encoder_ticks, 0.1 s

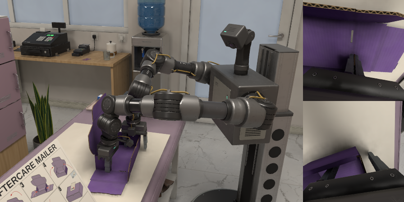R joints 108 -7 -117 78 -68 27 105, 531 -2 26, -7 -5 -100, -93 37 4, 86. L joints 102 11 -115 62 -72 19 119, 660 175 22, 6 -3 -100, 39 92 0, 2. Torso joints 493. Base. Camera 629 1265 736, -13 -93 -36, -99 13 1
3279,1971,713,2931,1272,2358,3247,86,3210,2179,739,2755,1233,2263,3405,2,493,0,0,2048

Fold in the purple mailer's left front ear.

3282,2024,727,3009,1271,2325,3268,86,3206,2162,761,2783,1226,2245,3446,0,494,0,0,2048
